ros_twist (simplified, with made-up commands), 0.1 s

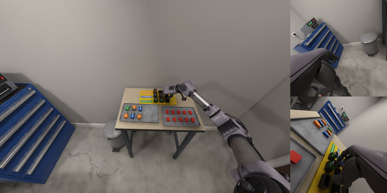R 557 -569 66, 31 -14 -94, 76 63 16, 19, tips 15 23 124, 23 70 125, 5 43 74, -11 40 66, -27 38 59. L 416 300 -9, 0 0 -100, -100 0 0, 96, tips 15 12 123, 26 -105 124, 5 -106 125, -16 -106 122, -40 -102 103. Base. Head -41 45. Camera 222 -55 655, 53 -47 -70, -66 -75 0

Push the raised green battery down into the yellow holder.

right_twist: {linear: {x: 0.014, y: 0.006, z: 0.081}, angular: {x: 0.00, y: 0.00, z: 0.00}}
right_gripper: {position: 0.018}
right_thumb: {thumb_x: 0.000, thumb_y: 0.000, thumb_z: 0.000}
right_index: {index_x: 0.000, index_y: 0.000, index_z: 0.000}
right_middle: {middle_x: 0.000, middle_y: 0.000, middle_z: 0.000}
right_ring: {ring_x: 0.000, ring_y: 0.000, ring_z: 0.000}
right_little: {little_x: 0.000, little_y: 0.000, little_z: 0.000}
left_twist: {linear: {x: 0.000, y: 0.000, z: 0.000}, angular: {x: 0.00, y: 0.00, z: 0.00}}
left_gripper: {position: 0.096}
left_thumb: {thumb_x: 0.000, thumb_y: 0.000, thumb_z: 0.000}
left_index: {index_x: 0.000, index_y: 0.000, index_z: 0.000}
left_middle: {middle_x: 0.000, middle_y: 0.000, middle_z: 0.000}
left_ring: {ring_x: 0.000, ring_y: 0.000, ring_z: 0.000}
left_little: {little_x: 0.000, little_y: 0.000, little_z: 0.000}
cmd_vel: {linear: {x: 0.000, y: 0.000}, angular: {z: 0.00}}
head: {pan: 0.00, tilt: 0.00}
